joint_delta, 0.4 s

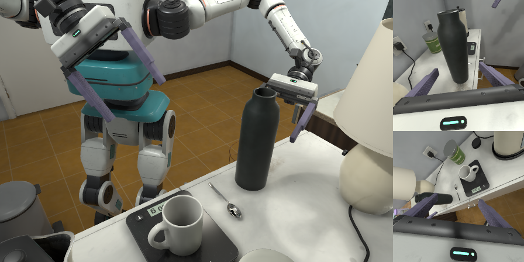R joints 115 -3 -94 81 -69 49 -104, 417 253 279, 13 62 -77, 20 -78 -59, 128. L joints 72 135 -108 101 -5 56 -112, 244 545 138, 80 -40 -45, -45 -89 0, 128. Torso joints 349. Camera 887 475 539, -81 -16 -56, -20 98 1

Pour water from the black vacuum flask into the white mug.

L520447479531502414500500
